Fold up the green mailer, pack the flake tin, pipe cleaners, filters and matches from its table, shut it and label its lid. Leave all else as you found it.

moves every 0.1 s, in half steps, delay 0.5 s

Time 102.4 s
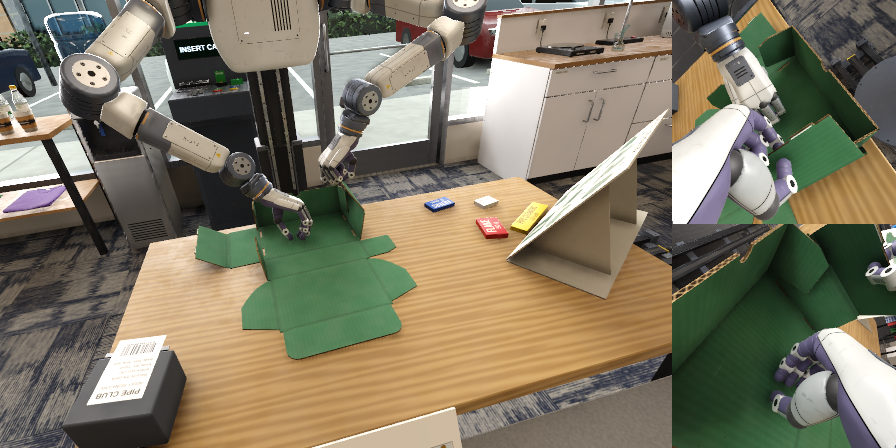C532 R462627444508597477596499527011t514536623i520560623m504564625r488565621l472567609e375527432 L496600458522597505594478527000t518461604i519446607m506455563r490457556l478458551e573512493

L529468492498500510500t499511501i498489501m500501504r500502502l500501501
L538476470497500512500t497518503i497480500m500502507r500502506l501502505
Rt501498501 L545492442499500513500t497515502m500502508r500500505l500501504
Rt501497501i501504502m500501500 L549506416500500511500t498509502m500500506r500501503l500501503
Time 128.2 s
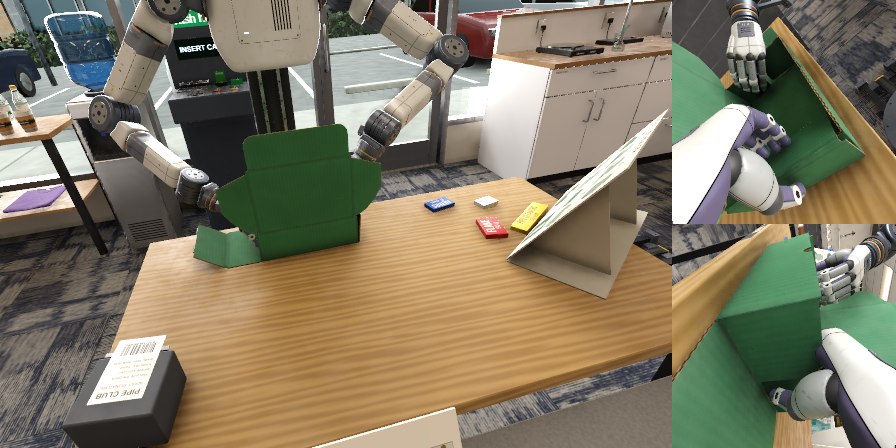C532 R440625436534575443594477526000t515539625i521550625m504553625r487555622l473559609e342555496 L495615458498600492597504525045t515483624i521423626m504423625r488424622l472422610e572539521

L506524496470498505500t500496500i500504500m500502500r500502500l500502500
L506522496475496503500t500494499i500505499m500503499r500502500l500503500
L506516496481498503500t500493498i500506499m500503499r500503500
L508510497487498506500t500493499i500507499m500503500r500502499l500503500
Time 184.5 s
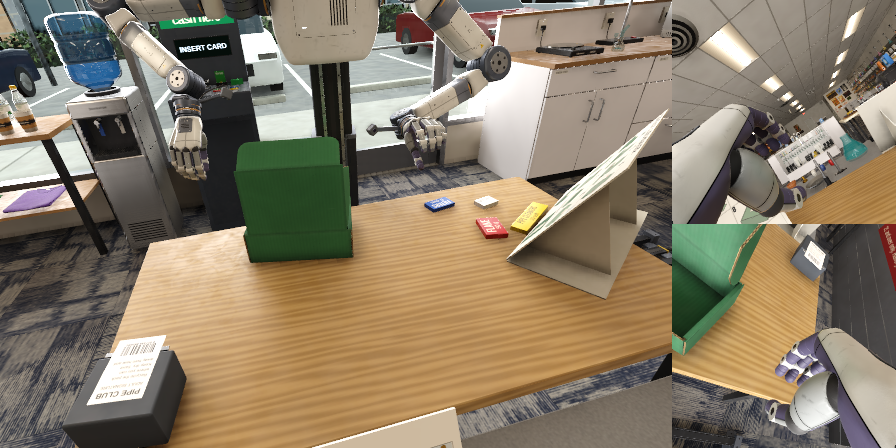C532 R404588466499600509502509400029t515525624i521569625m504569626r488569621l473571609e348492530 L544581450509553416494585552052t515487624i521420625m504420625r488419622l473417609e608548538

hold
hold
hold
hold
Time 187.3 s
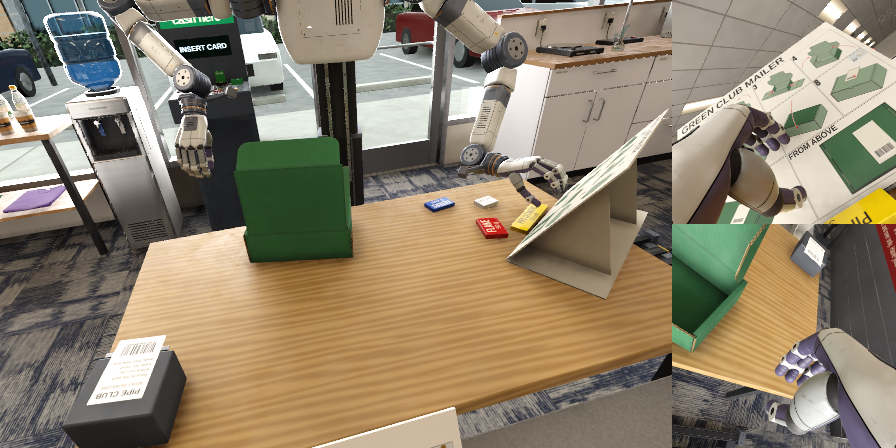C532 R406588470500600509499509400029t515525624i521569625m504569626r488569621l473571609e353492535 L622611445547558433467582547052t515487624i521420625m504420625r488419622l473417609e619541536

L522500477
L515500484m500499501
L507500494
L503500499
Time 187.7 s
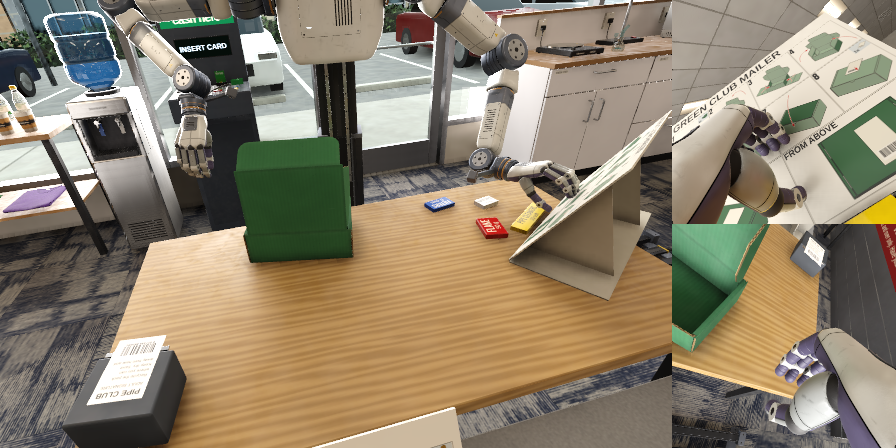C532 R406588470500600509499509400029t515525624i521569625m504569626r488569621l473571609e353492535 L627612441547558433467582547052t515487624i521420625m504420625r488419622l473417609e618542533

hold
hold
hold
L489488506t500506500i500494500m499493500r500494500l500495500
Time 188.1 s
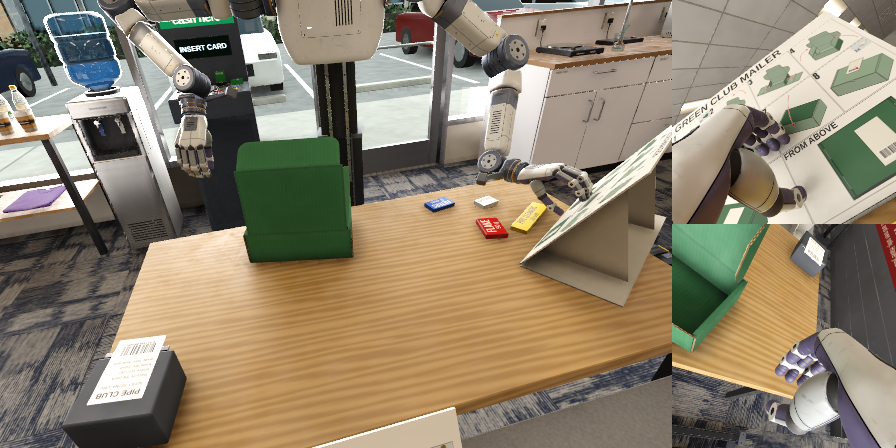C532 R406588470500600509499509400029t515525624i521569625m504569626r488569621l473571609e353492535 L631612436547558433467582547052t515487624i521420625m504420625r488419622l473417609e618542531

L475472514t500509500i500491500m499488500r500491500l500494500
L463456522m500491500
L455446525m500496500
L453444526l500498499
L453446526m500501500
L463456522e514474503
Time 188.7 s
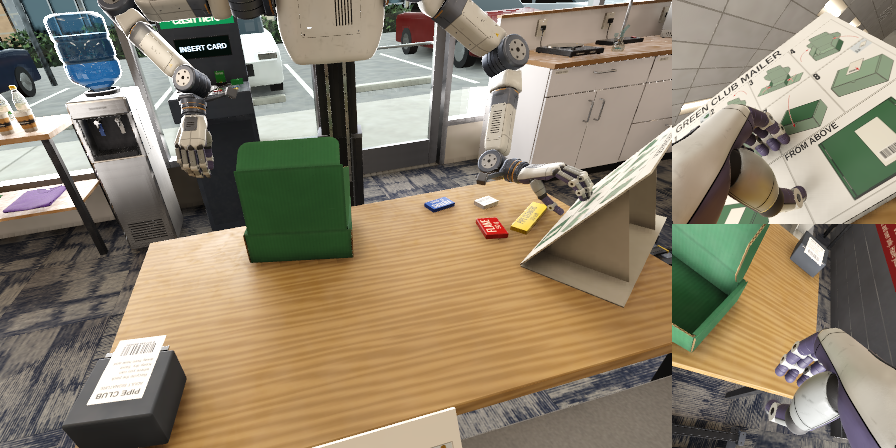C532 R406588470500600509499509400029t515525624i521569625m504569626r488569621l473571609e353492535 L631611437547558433467582547052t515487624i521419625m504420626r488419622l473417609e618542532

L473468513l500499500e509482499
L487482506l501501501e504492500
Ll501500500
L500500500
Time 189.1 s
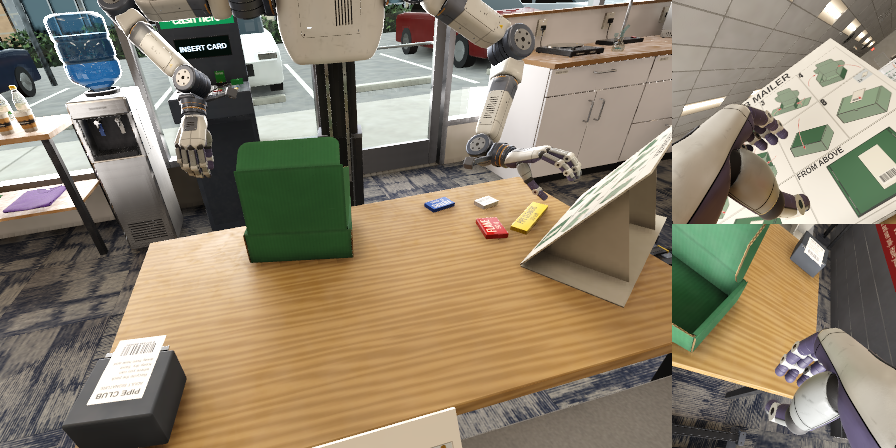C532 R406588470500600509499509400029t515525624i521569625m504569626r488569621l473571609e353492535 L621600442547558433467582547070t515495624i521411626m504410626r488411622l472411609e623535535

Ll500499500
hold
L498500499
L494500493500502500500
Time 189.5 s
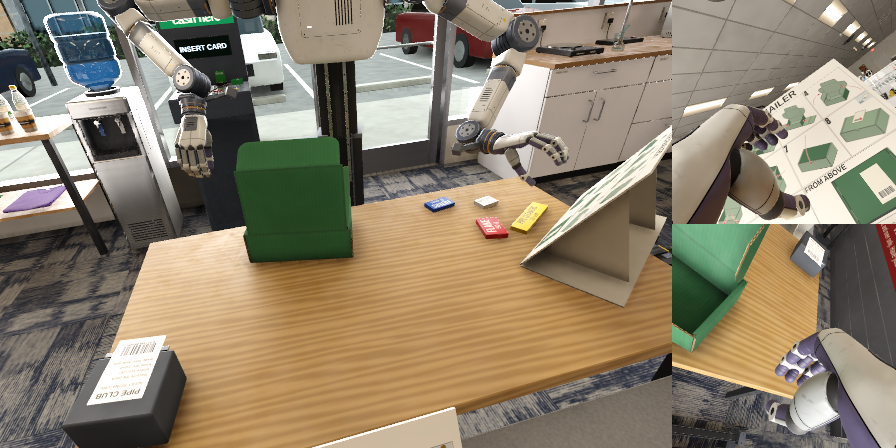C532 R406588470500600509499509400029t515525624i521569625m504569626r488569621l473571609e353492535 L615593445547558433467582547070t515496624i521411625m504410626r488410622l472409609e625531536

L489502485502508501500
L483504478506512502500
L477504471506516502500e501500498
L468502466507522503500e498502499
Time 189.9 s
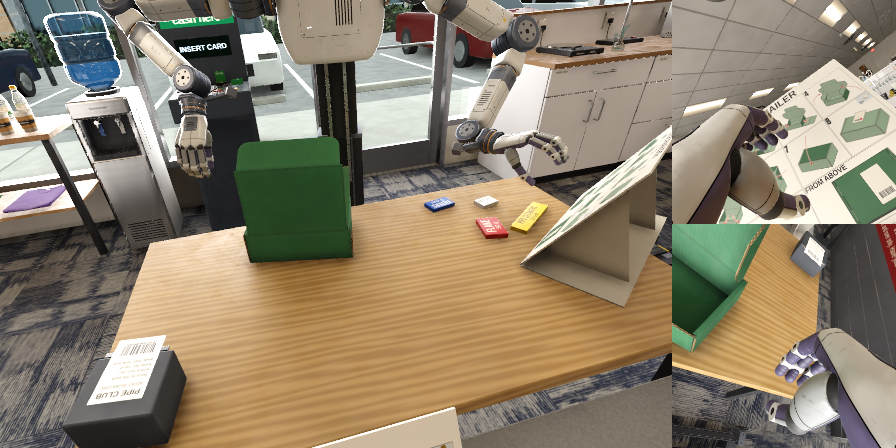C532 R406588470500600509499509400029t515525624i521569625m504569626r488569621l473571609e353492535 L615593445547558433467582547070t515496624i521411625m504410626r488410622l473409609e625531536

L462502461509526504500e498500499
L456502459509530504500e500500496
L451502457509532504500e500502496
L444502456512536503500e500502494
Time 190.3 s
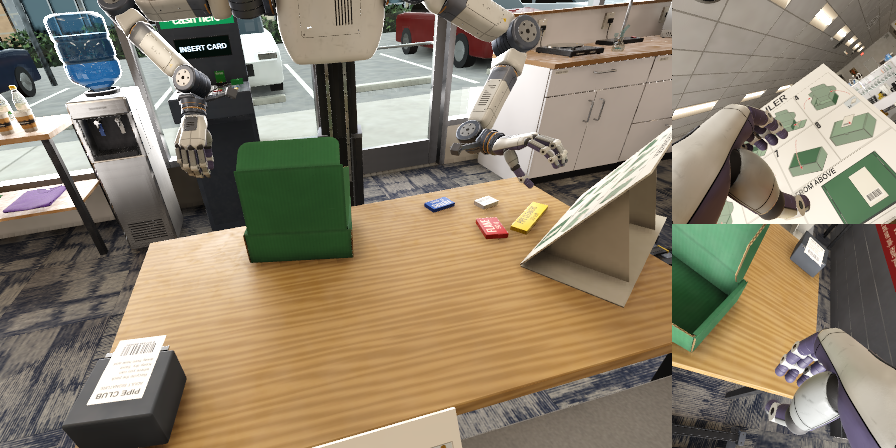C532 R406588470500600509499509400029t515525624i521569625m504569626r488569621l473571609e353492535 L612594442542560432469580551070t515496624i521411625m504410626r488410622l473410609e625531535

L441500459513540501500e500500494
L439498465514542497500e500500494
L435498470517544496500e500500494
L434498476517546496500e500500494
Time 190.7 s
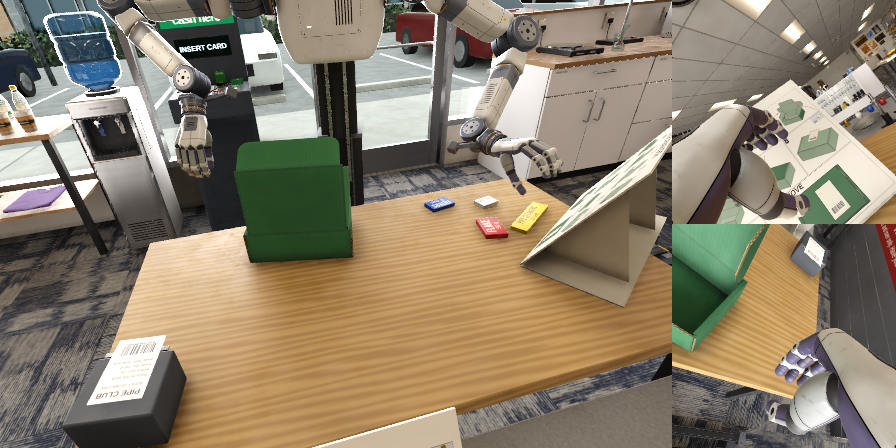C532 R406588470500600509499509400029t515525624i521569625m504569626r488569621l473571609e353492535 L603595433527565429478576561070t515496624i521411625m504410626r488410622l473410609e625532535

L438498484516548493500e499500493
L441498492517550490500e499500493
L446498500520548488500e500500494
L453498509520548488500
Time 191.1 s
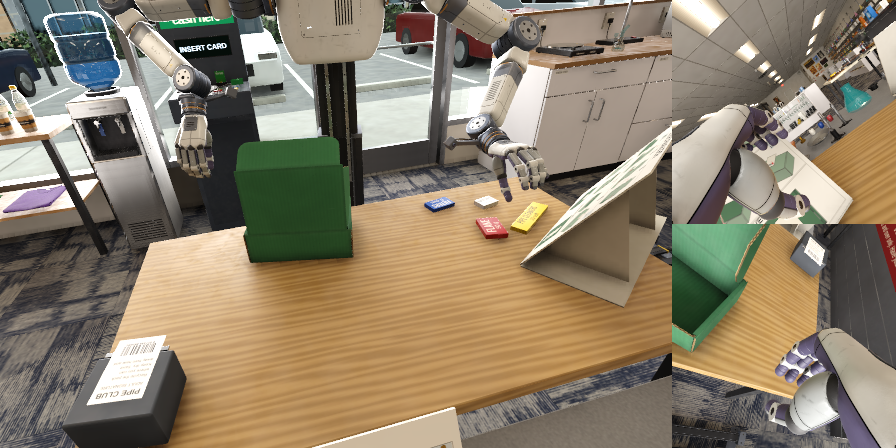C532 R406588470500600509499509400029t515525624i521569625m504569626r488569621l473571609e353492535 L590595425507572431498569572070t515496624i521411625m504410626r488410622l473410609e624532534

L459498516519548486500
L470502522519546484500e498502495
L476500527519544484500e494510500
L485502533520542482500e494510498
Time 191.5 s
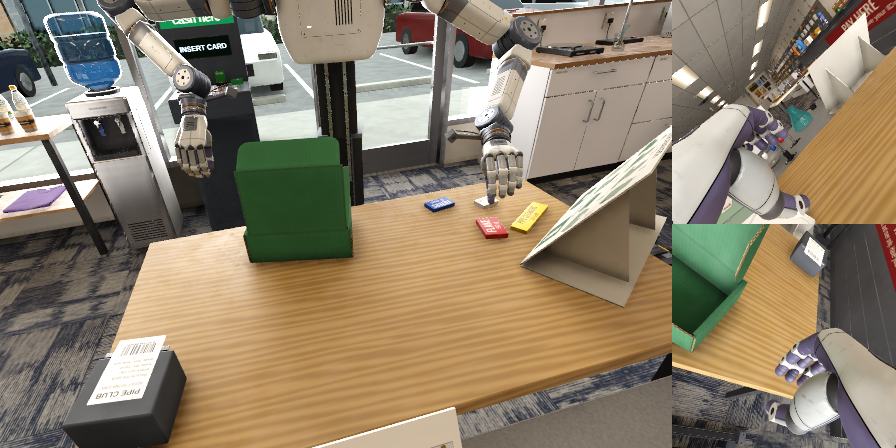C532 R406588470500600509499509400029t515525624i521569625m504569626r488569621l473571609e353492535 L576595422489580442529559576070t515496624i521411625m504410626r488410622l473410609e624532532

L495498535520542482500e499504493
L503498536520538482500e499502493
L509498536520534482500e499500493
L516498536519532484500e499500493
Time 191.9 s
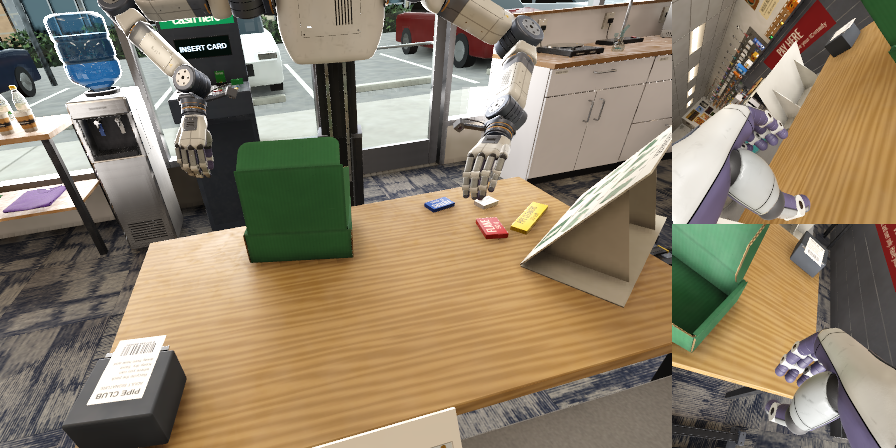C532 R406588470500600509499509400029t515525624i521569625m504569626r488569621l473571609e353492535 L568595426482589459559544568070t515496624i521411625m504410626r488410622l473410609e625532530

L518496535517528485500e500502496
L519496533517524485500e500502496
L520494530514522486500e500500496
L520494525513518488500e500500496
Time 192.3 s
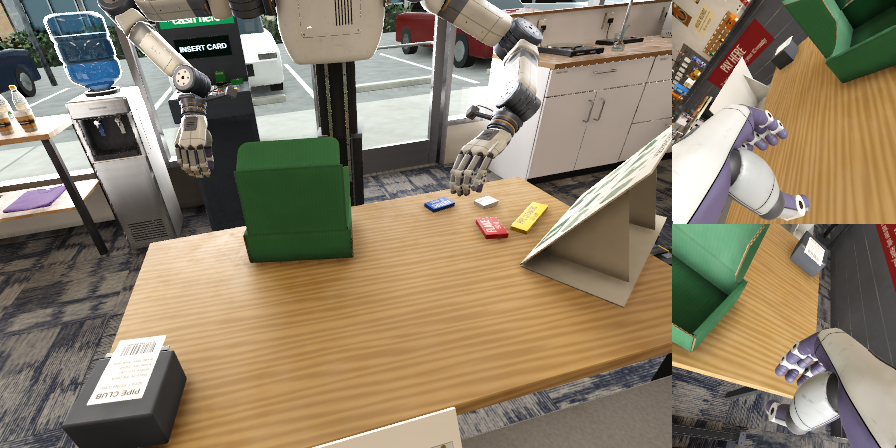C532 R406588470500600509499509400029t515525624i521569625m504569626r488569621l473571609e353492535 L568595435485596477581525552070t515496624i521411625m504410626r488410622l473410609e624533529

L519496523513514490500e500500496
L515496517509512493500e500500496
L511494511507508494500e499500497
L508496507504504495500e499500497
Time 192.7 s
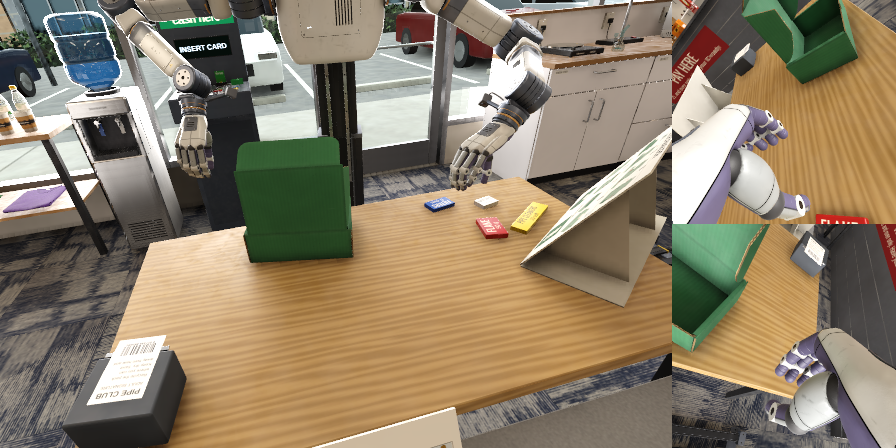C532 R406588470500600509499509400029t515525624i521569625m504569626r488569621l473571609e353492535 L572595442493599491592510537070t515496624i521411625m504410626r488410622l473410609e624533528

hold
hold
hold
L513514490500510500500
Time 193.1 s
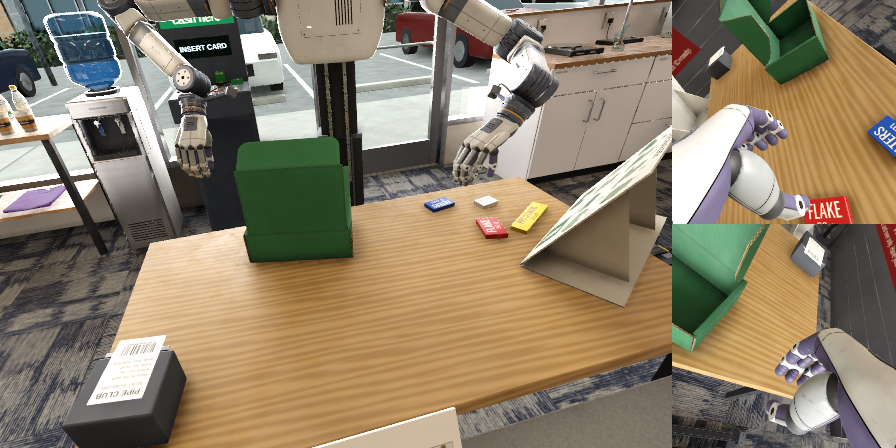C532 R406588470500600509499509400029t515525624i521569625m504569626r488569621l473571609e353492535 L576594447499600499596502528070t515496624i521411625m504410626r488410622l473410609e624533528

L530530480500520500500
L542546470500528500500
L546556465500532500500
L541566467500528500500
L531572476500520500500
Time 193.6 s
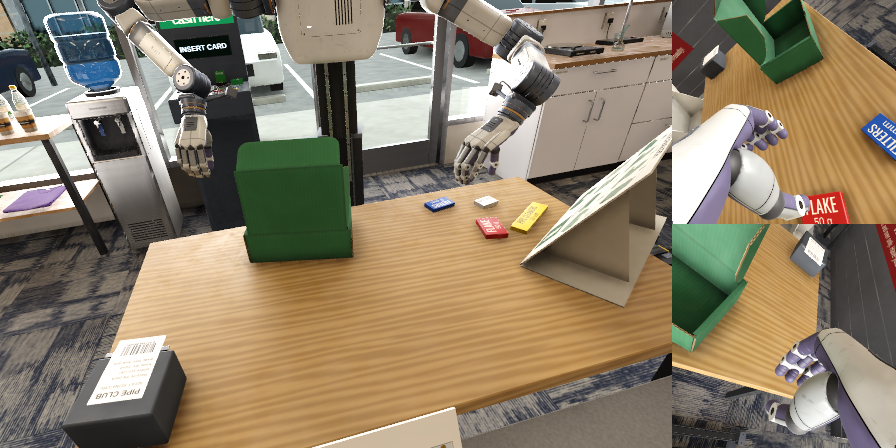C532 R406588470500600509499509400029t515525624i521569625m504569626r488569621l473571609e353492535 L576593448500600500596500527070t515496624i521411625m504410626r488410622l473410609e624533527

L517568490500510500500
L505554498
L500532500
hold
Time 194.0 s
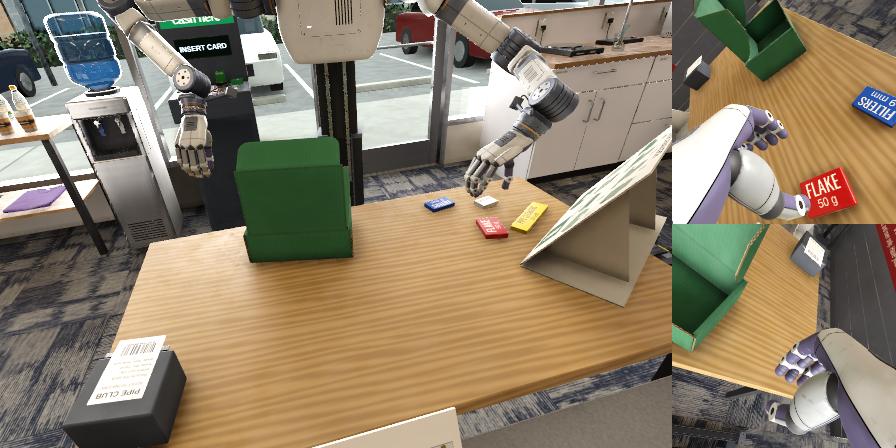C532 R406588470500600509499509400029t515525624i521569625m504569626r488569621l473571609e353492535 L584602442500600500600500509070t515496624i521411625m504410626r488410622l473410609e619539519

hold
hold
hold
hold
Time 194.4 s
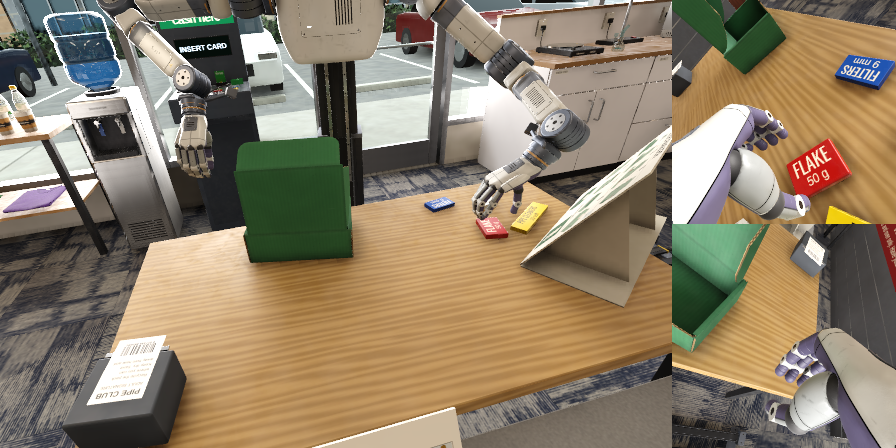C532 R406588470500600509499509400029t515525624i521569625m504569626r488569621l473571609e353492535 L588616439499600500600501500070t515496624i521411625m504410626r488410622l473410609e612545512

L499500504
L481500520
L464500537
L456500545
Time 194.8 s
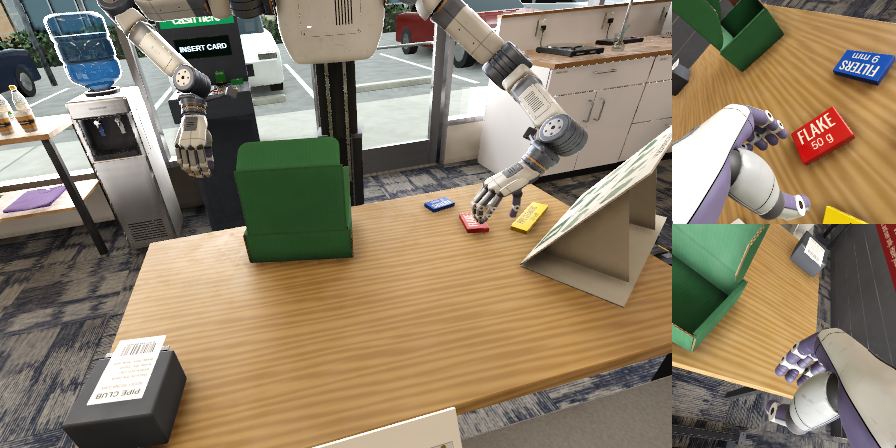C532 R406588470500600509499509400029t515525624i521569625m504569626r488569621l473571609e353492535 L588617439500600500600500500070t515496624i521411625m504410626r488410622l473410609e612545512

L460498542
L477498525
L493500508
hold
